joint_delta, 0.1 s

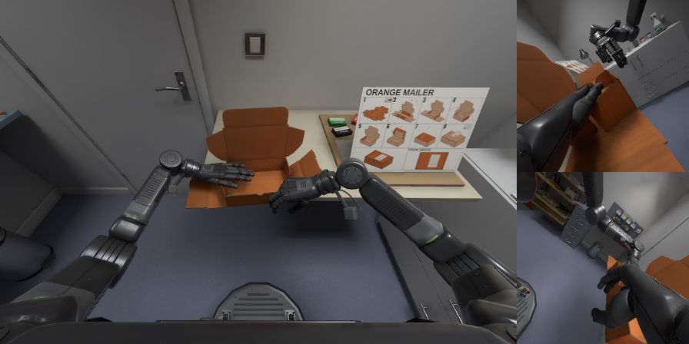R joints 30 43 -40 115 88 -66 -44, 345 -78 937, 0 25 -97, 2 97 26, 37, tips 15 21 124, 24 73 126, 6 73 125, -10 40 67, -21 39 59. L joints 31 24 -24 73 96 -81 -74, 459 105 879, -6 -47 -88, -6 88 -47, 30, tips 56 -104 75, 27 -144 97, 4 -154 102, -17 -142 101, -39 -124 84. Torso joints 357. Base. Camera 71 1 1445, 64 0 -77, 0 -100 0

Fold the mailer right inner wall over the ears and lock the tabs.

R406576588493639537367499t500500500m500500500r500500500l500500500 L498497497490499498498501t502501500i500500500m500501501r499497496l500502502 B500500500
